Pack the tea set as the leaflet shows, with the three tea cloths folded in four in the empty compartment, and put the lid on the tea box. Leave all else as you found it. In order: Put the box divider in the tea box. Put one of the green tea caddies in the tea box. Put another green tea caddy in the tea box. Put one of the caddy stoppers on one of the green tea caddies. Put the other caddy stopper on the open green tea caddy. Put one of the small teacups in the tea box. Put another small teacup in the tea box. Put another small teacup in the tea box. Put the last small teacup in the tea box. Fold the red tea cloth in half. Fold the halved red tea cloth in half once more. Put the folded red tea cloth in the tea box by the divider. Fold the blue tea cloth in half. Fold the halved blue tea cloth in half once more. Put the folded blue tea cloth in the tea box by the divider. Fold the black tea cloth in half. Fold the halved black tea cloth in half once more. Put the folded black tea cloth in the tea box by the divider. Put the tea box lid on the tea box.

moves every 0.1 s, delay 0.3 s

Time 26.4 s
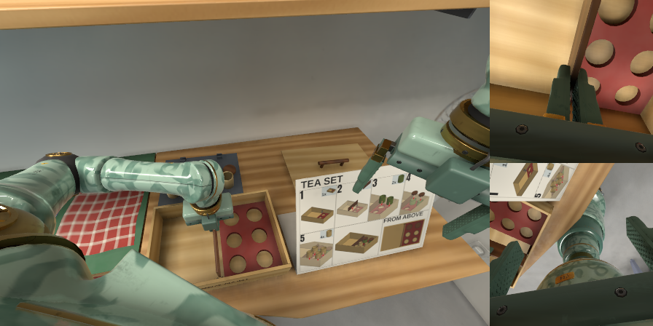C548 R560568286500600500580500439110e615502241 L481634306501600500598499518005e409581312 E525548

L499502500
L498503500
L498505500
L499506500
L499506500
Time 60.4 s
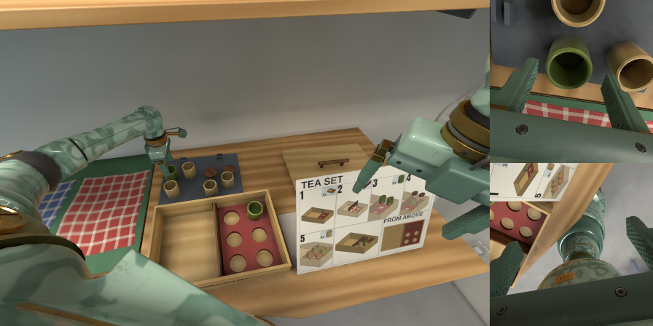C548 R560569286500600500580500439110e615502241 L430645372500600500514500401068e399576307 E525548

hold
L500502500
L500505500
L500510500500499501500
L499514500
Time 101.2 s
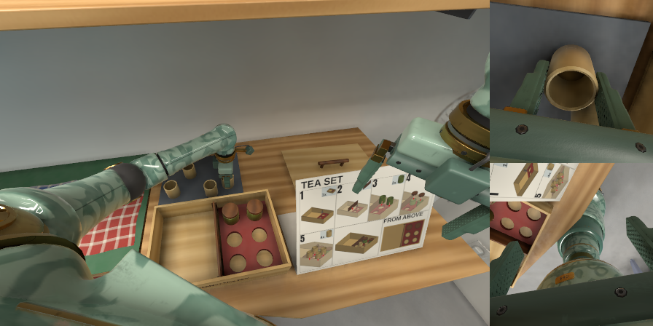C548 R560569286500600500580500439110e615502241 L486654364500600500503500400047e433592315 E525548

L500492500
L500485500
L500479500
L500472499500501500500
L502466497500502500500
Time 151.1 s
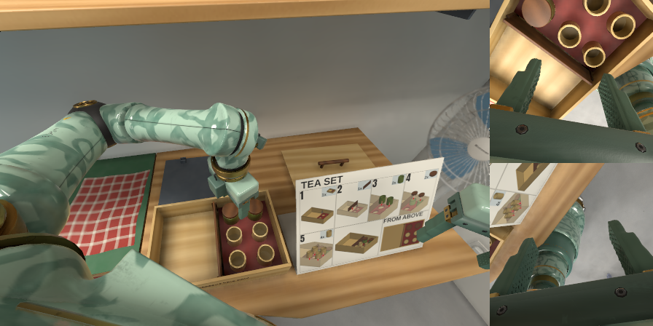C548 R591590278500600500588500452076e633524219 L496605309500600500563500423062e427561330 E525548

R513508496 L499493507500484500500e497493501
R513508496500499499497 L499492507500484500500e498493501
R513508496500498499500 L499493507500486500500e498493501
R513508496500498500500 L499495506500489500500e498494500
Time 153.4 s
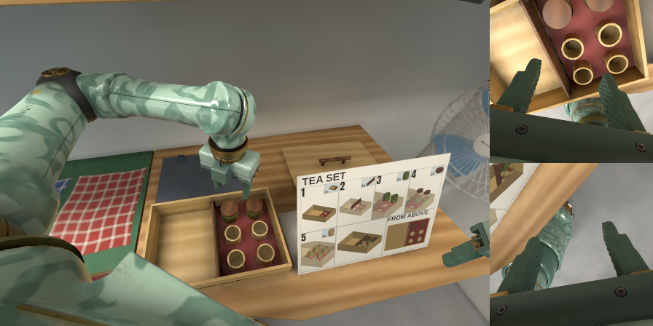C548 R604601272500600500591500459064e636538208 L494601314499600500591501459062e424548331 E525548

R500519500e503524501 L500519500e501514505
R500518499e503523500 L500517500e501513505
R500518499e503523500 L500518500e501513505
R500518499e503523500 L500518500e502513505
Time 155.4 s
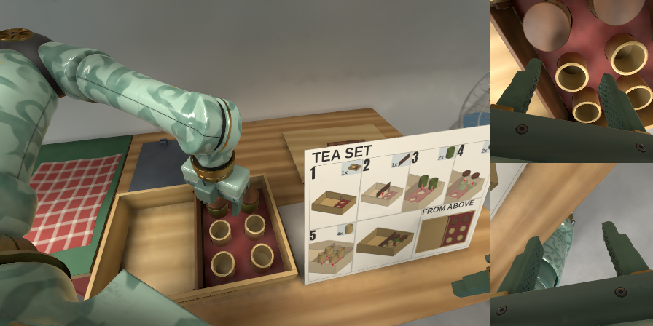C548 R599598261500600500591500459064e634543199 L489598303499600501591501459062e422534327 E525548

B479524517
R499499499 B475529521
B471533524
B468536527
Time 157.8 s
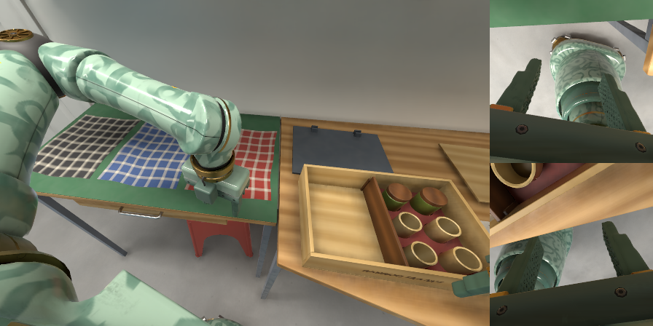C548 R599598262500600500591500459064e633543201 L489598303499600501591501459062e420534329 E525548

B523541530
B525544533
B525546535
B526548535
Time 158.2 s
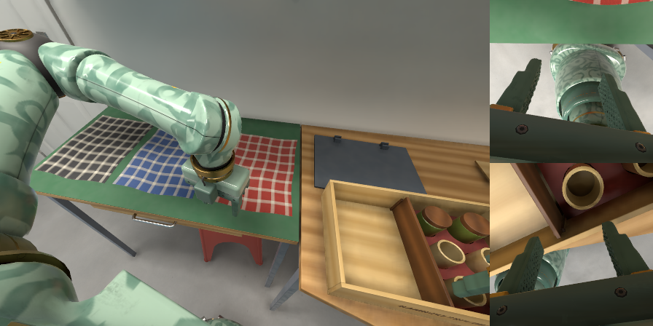C548 R599598262500600500591500459064e633543203 L489598303499600501591501459062e419534329 E525548

B526548535
B526546534
B524543533
B522540530
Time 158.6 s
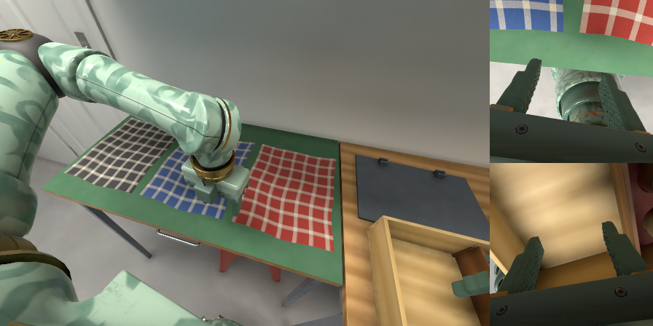C548 R599598261500600500591500459064e633543203 L489598303499600501591501459062e419534329 E525548

B519535526
B517529522
B513523517
L501499498500500500500 B509516512
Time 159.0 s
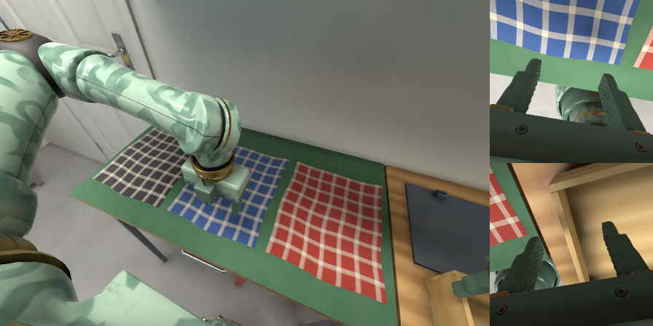C548 R599598261500600500591500459064e633543201 L489598303500600501591501459062e420534328 E525548

B505508507
hold
hold
hold
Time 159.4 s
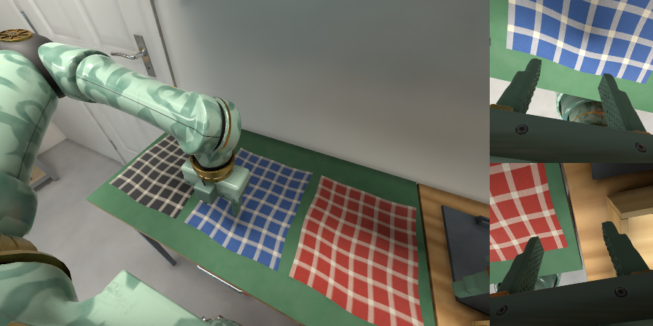C548 R599598261500600500591500459064e635543199 L489598303500600500591500459062e422534327 E525548

hold
hold
hold
hold
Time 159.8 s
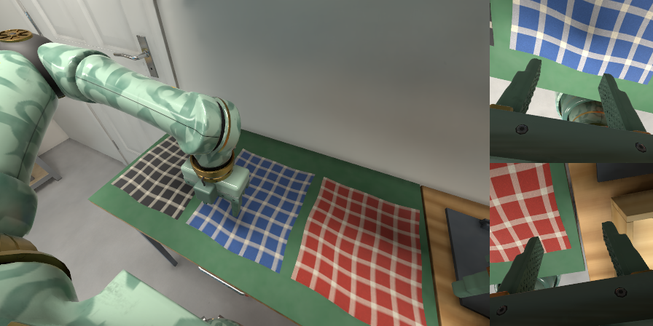C548 R599598261500600500591500459064e634543199 L489598303500600501591501459062e422534328 E525548

E492500
E468498
E435496
E405495
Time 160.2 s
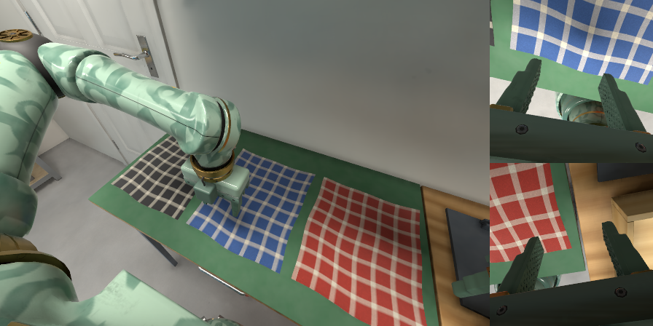C548 R599598261500600500591500459064e634543199 L489598303500600501591501459062e422534327 E525548

E391494
E396494
E420495
hold
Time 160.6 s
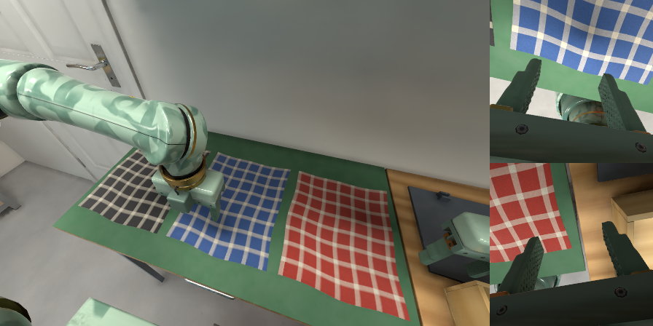C547 R587599286500600500599500484064e638543235 L470599297500600500599501485062e399534302 E509547

hold
hold
hold
hold
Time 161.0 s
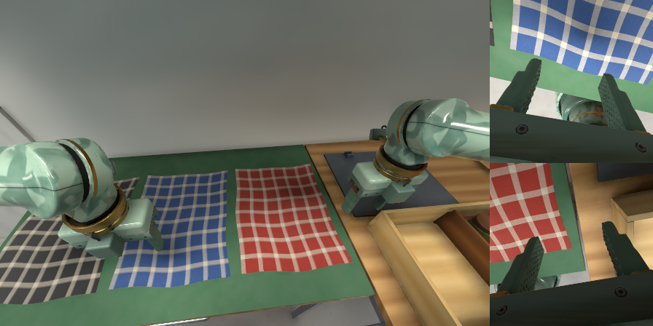C546 R565599310500600500599500517064e630543278 L451599283499600500599501517062e382535265 E491546

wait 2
R498500502 L505500500
R494501505 L511501501
R489503511 L520502503
R485504516500501500497 L528503504
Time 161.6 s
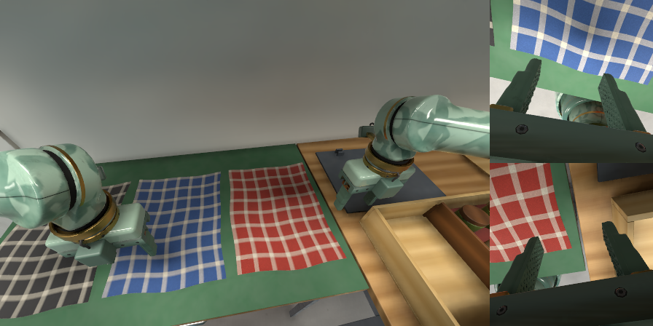C546 R564599311500600500598500518064e629544280 L450599282499600500598501519062e382535264 E490546

R481504520500501500497 L537504505
R478504522 L542505505500501499500
R477505524 L544505505
R477505524 L543504506500501499497e541504527
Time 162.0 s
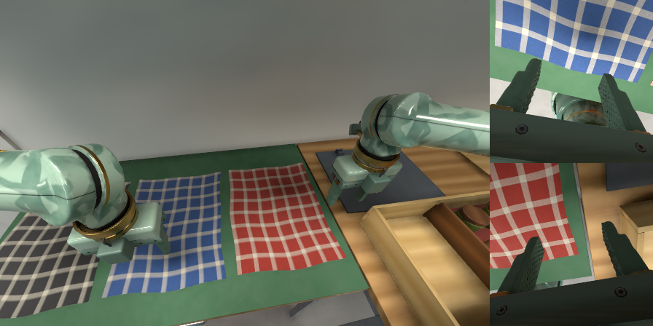C546 R559600316500600500598500518061e623544288 L460600283499600500598501519062e392533275 E490546

R477505523 L543504506e543505524
R477505523501500500497 L544505506e541505520
R477505524 L544505506e543505517
R477505524501501501500 L544504505e542505514
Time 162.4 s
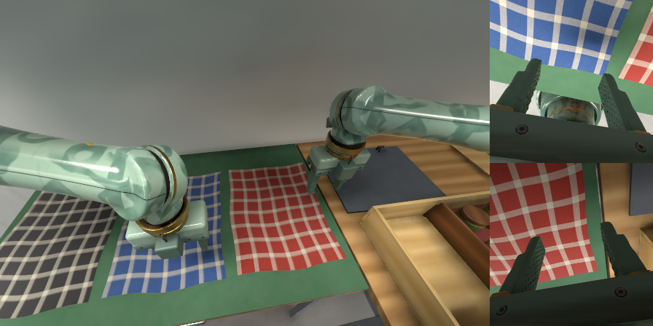C546 R549602326500600499598500517061e613546298 L478602286499600500599501517059e409534287 E490546

R477505523 L543505505e542506512
R477505524 L543505506501501499496e541506509
R478507523 L543507506e540509506
R478509521501500500496 L542509506
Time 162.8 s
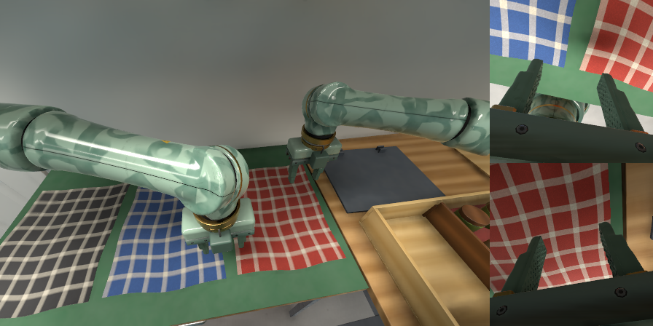C546 R539605337500600500599500517058e603548306 L496605289499600500599501517059e428536293 E490546

R479514519 L541513506
R481517518500500500497 L538517506500500499497
R483517516 L534517506
R485515513 L529515505
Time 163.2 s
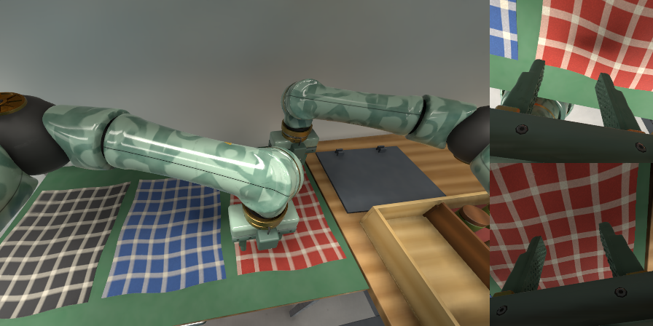C546 R530608346500600500599500517054e591551311 L514608291499600500599501516055e446540295 E490546

R490511509 L521511503
R494507505 L513507502
L506503501
R499500500
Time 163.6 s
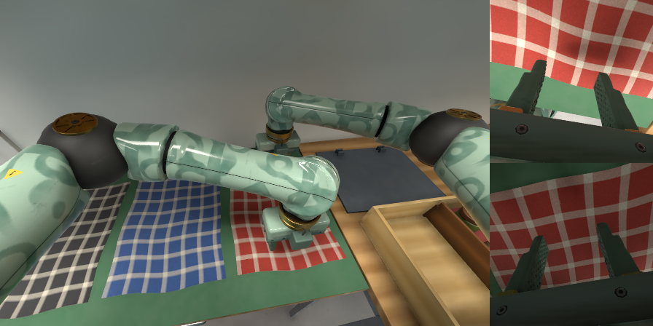C546 R523615352500600499599500516053e582555313 L527615293499600500599501516052e458546294 E490546

R500499500
hold
hold
R500501500 L500502500
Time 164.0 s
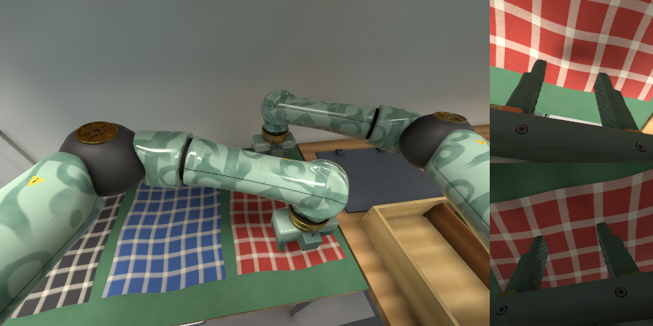C546 R522617354500600499599500516053e581555314 L530617294500600500599500516052e459546294 E490546

R500504500 L500505500
R500508499501501500500 L499509500
R500510499 L498512500
R500512499 L498514500
R500512500 L499514500
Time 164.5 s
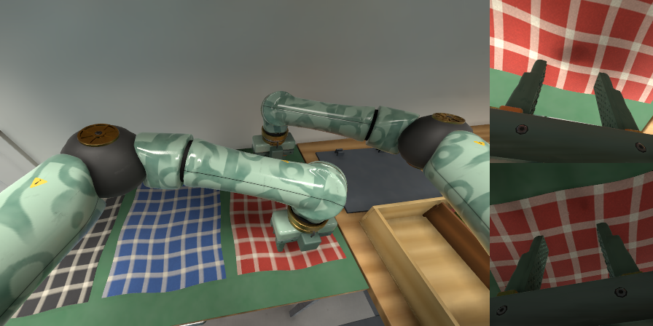C546 R522618354500600500599500516053e581556313 L530619294500600500599500516052e459548293 E490546

R500510500 L500512500
R500508500 L500509499e500510499
R500505499 L500506499
R500503499 L500504500
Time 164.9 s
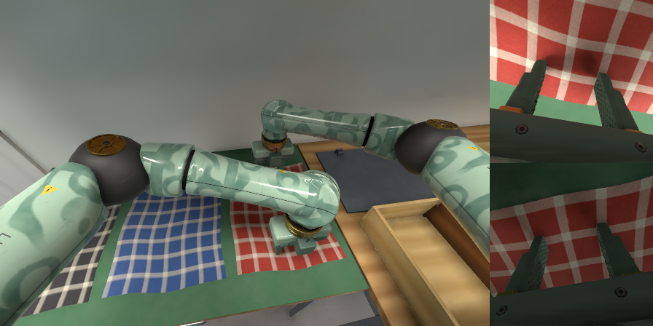C546 R522623354500600500599500515053e581559313 L529625294500600500599500516052e459552293 E490546

R500503499500500500497 L500502500
R500503499500500500490 L500502500
hold
R500503499500500500509
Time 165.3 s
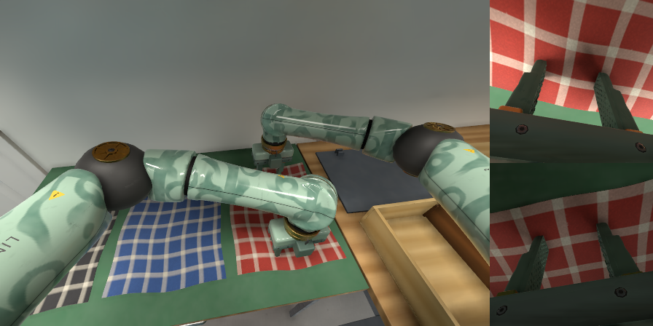C546 R522625354500600501599500516051e581560313 L529626294500600500599500516052e459554293 E490546

hold
hold
hold
hold
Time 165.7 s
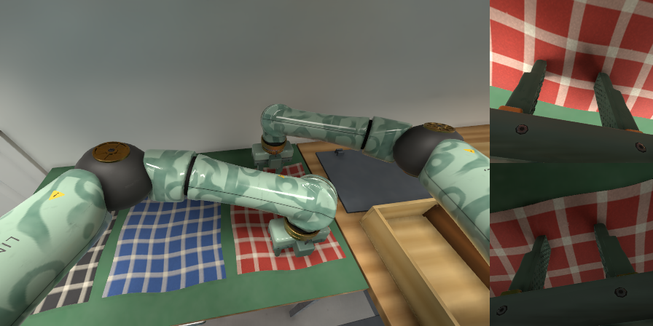C546 R522625354500600501599500515052e581560313 L529626294500600500599500516052e459554293 E490546

R500503500499500500494 L500502500500501500494
hold
L500502500500500500500
hold
hold
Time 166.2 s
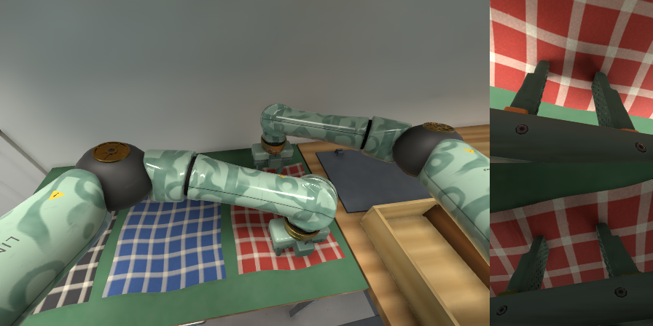C546 R522625354500600500599500516052e580560313 L529626294500600500599500516047e459554293 E490546

hold
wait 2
R501503499500500500495 L500502500500500500495
hold
hold
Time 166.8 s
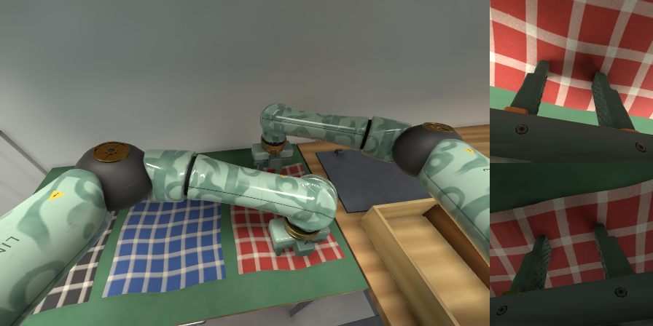C546 R522625354500600500599500516047e580560313 L529626294500600500599500516047e459554293 E490546

hold
R500503500500500500494 L500502500500500500494
hold
hold
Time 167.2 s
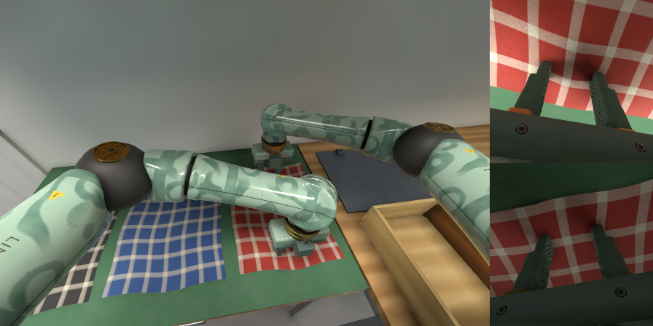C546 R522625354500600501599500516042e581560313 L529626294500600500599500516043e459554293 E490546

hold
R500503499500500500494 L500502500500500500495
hold
hold
hold
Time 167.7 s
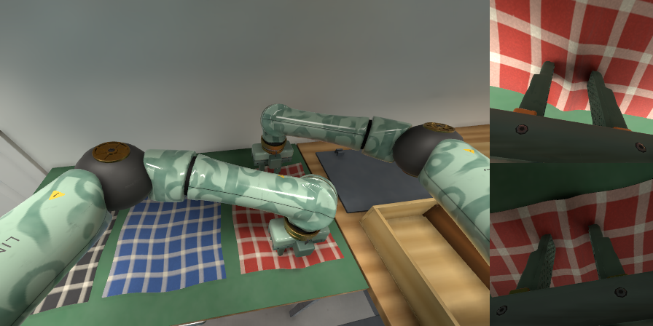C546 R522625354500600501599500515032e581560313 L529626294500600500599500516033e459554293 E490546

R500503500499500500495 L500502499500500500494
hold
hold
hold
hold
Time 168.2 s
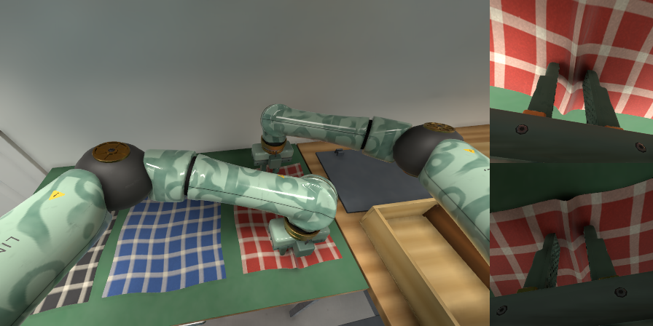C546 R522625354500600501599500515028e580560313 L529626294500600500599500516027e459554293 E490546

hold
R501503500500500500493 L500502500500500500493
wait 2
R500503499
R500503499500500500493 L500502499500500500494
hold
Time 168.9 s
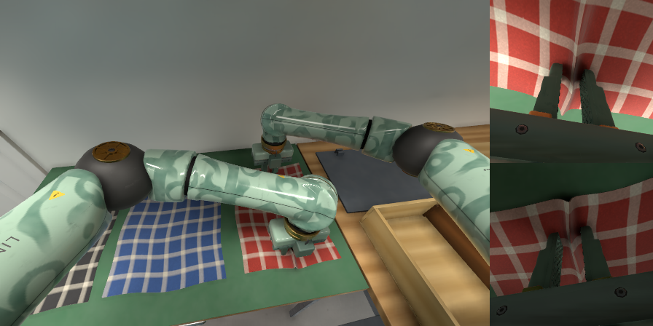C546 R522625354500600501599500515021e581560313 L529626294500600500599500516021e459554293 E490546

hold
hold
R500503500500500500495 L500502499499500500494
hold
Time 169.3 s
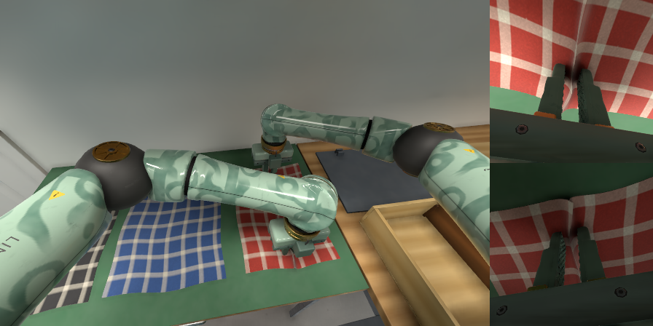C546 R522625354500600501599500515015e581560313 L529626294500600501599500516015e459554293 E490546

R500503500500500500497
hold
R501503499500500500495 L500502500500500500495
L500502500500500500495
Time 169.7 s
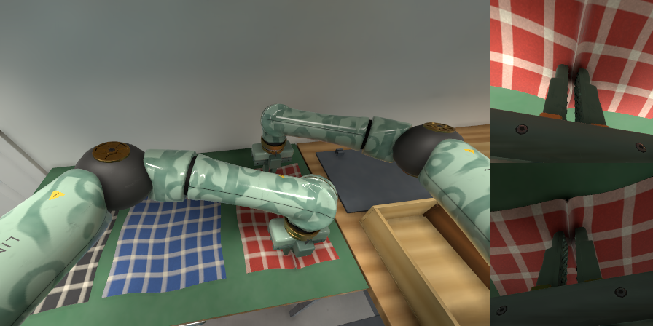C546 R522625354500600501599500515006e581560313 L529626294500600500599500516009e459554293 E490546

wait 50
R501501500 L500500500
R501498500 L500497500
R501492500499499499500 L501491500
R502485500 L501485499
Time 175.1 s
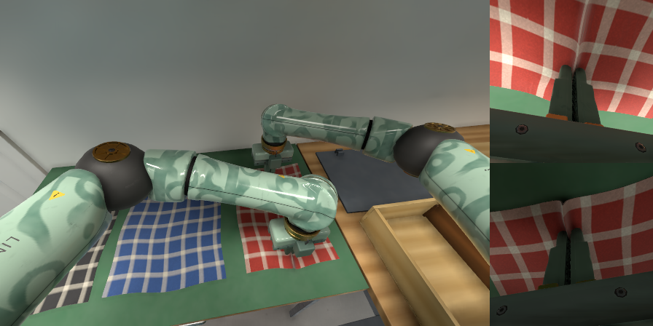C546 R522625354500600501599500515002e581560313 L529626294500600500599500516002e459554293 E490546

R502481499 L502481499
R502479499 L502479500
R502478501 L503478500
R503478500 L502479500
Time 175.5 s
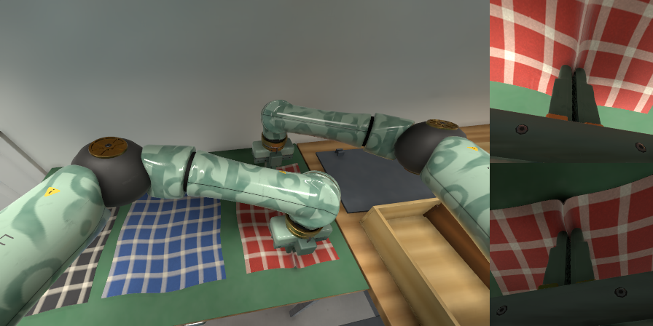C546 R522620354500600500599500516002e582557313 L530622294500600500599500516002e459550293 E490546

R503478500 L502478500
R502478500499500500500 L502478500
R502478500 L503478499
R502478500 L502478500
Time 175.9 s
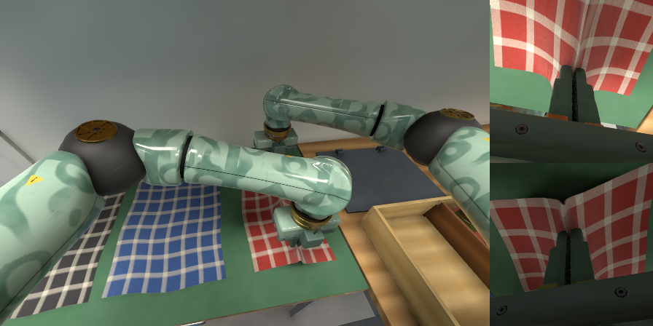C546 R523611354500600500599500516002e583552313 L531613294500600500599500516002e460544294 E490546

R503479500 L502479500
R502478500 L502479499
R502481500 L502481499
R501483500 L502483500
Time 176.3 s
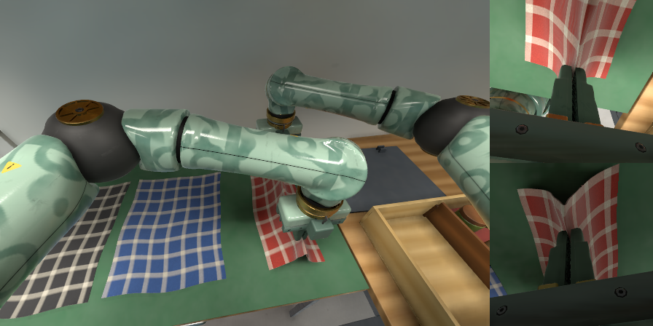C546 R524602354500600500599500516002e584546314 L532603294500600500599500516002e460537293 E490546

R501488500 L502488500e501496499
R501492500 L501492500
hold
L500499499
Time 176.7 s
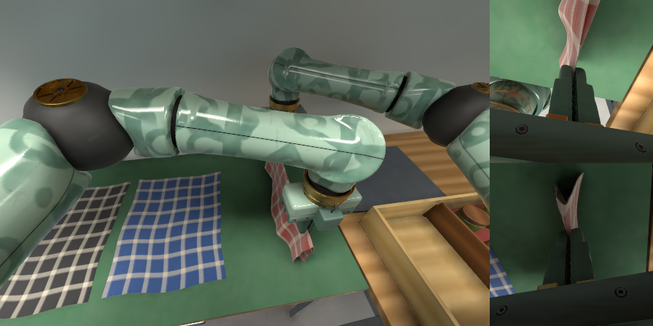C546 R525595354500600500599500516002e584542314 L532596295500600500599500516002e461533293 E490546

hold
hold
hold
hold
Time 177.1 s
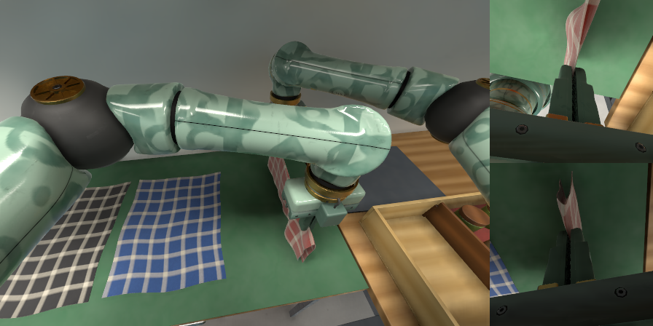C546 R525594354500600499599500516002e585542314 L533595295500600500599500516002e461533293 E490546

hold
hold
hold
hold
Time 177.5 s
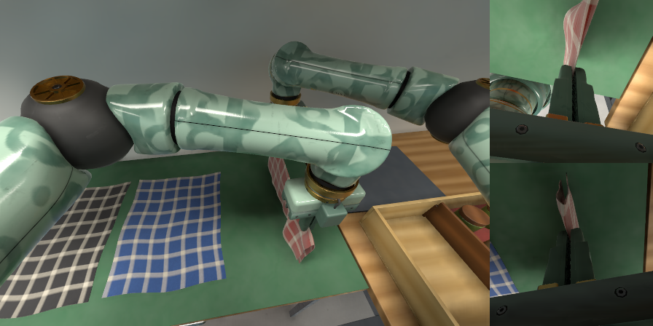C546 R525594354500600499599500516002e585542314 L533595295500600500599500516002e461533293 E490546

hold
hold
hold
hold
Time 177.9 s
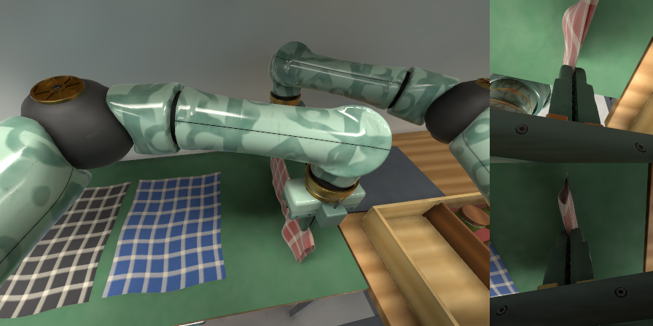C546 R525594354500600499599500516002e585542314 L533595295500600500599500516002e461533293 E490546

hold
hold
hold
hold
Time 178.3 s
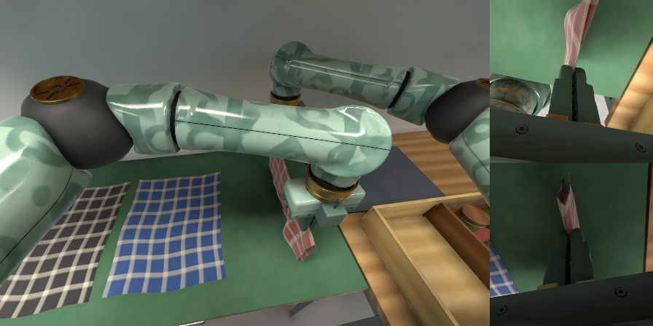C546 R525594354500600499599500516002e585542314 L533595295500600500599500516002e461533293 E490546

hold
hold
hold
hold
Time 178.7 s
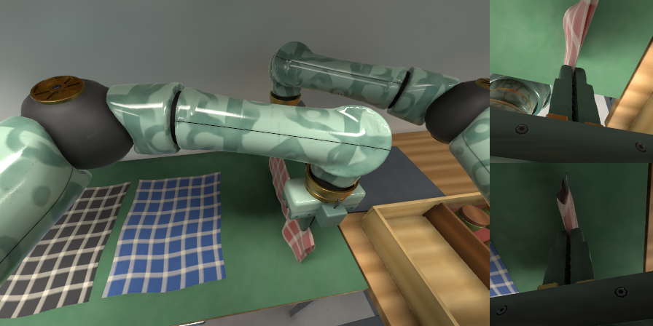C546 R525594354500600499599500516002e585542314 L533595295500600500599500516002e461533293 E490546

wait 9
R498500499 L499500499500500499500
R497501499500500499500 L497502499
R494504499500500498500 L494504499500500498500
R491505498501500497500 L491506498500500497500
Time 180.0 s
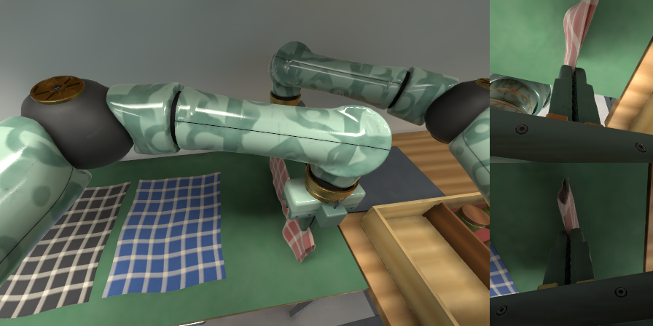C546 R525594354500600499599500516002e584542314 L532595295500600500599500516002e460533293 E490546

R488507497501500496500 L488508497501500496500
R487508497501500496500 L487509497501500496500
R487510497501500496500 L487510498500500496500
R487510498501500496500 L488511498500500495500
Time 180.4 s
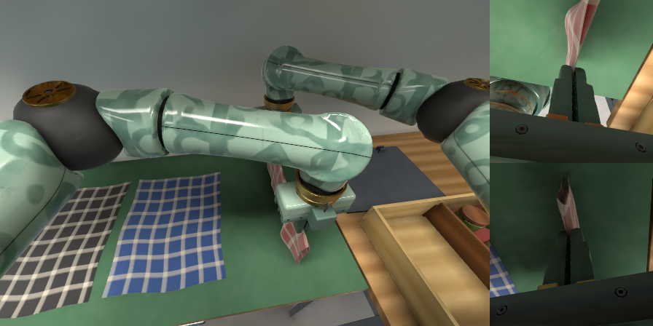C546 R522596354504600500599496516002e580542315 L529598294504600501599496516002e455535294 E490546

R487510498501499495500 L488511498501500495500
R488511497501499495500 L488511497501500495500
R489511497502500495500 L489511497501500495500
R489511497501500495500 L489512498501500495500
